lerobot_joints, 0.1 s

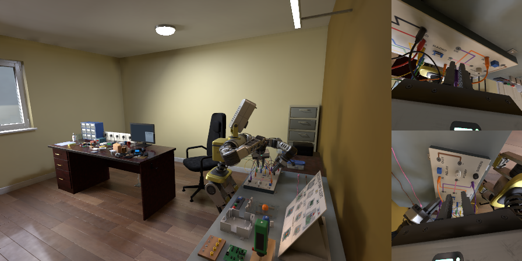R joints 110 68 -86 136 120 -79 -41, 278 -151 185, -2 38 -92, -93 -34 -12, 22. L joints 84 18 -84 86 119 -98 -94, 348 6 94, -56 -14 -81, 24 -97 0, 11. Torso joints 322. Base. Camera 503 -1554 671, -46 87 -17, 89 46 -2
{"right_j1.pos": 110.2, "right_j2.pos": 68.0, "right_j3.pos": -86.0, "right_j4.pos": 136.4, "right_j5.pos": 120.5, "right_j6.pos": -79.2, "right_j7.pos": -40.9, "right_grip.pos": 20, "left_j1.pos": 83.9, "left_j2.pos": 17.6, "left_j3.pos": -83.9, "left_j4.pos": 85.9, "left_j5.pos": 119.4, "left_j6.pos": -97.9, "left_j7.pos": -94.3, "left_grip.pos": 10, "t1.pos": 321.5, "forward.pos": 0.0, "left.pos": 0.0, "turn_left.pos": 0.0}

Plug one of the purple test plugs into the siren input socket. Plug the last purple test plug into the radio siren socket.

{"right_j1.pos": 112.0, "right_j2.pos": 72.5, "right_j3.pos": -85.2, "right_j4.pos": 136.3, "right_j5.pos": 111.3, "right_j6.pos": -79.8, "right_j7.pos": -34.1, "right_grip.pos": 20, "left_j1.pos": 82.1, "left_j2.pos": 17.6, "left_j3.pos": -84.7, "left_j4.pos": 85.8, "left_j5.pos": 117.4, "left_j6.pos": -96.7, "left_j7.pos": -95.3, "left_grip.pos": 0, "t1.pos": 321.5, "forward.pos": -0.1, "left.pos": 0.0, "turn_left.pos": 0.0}
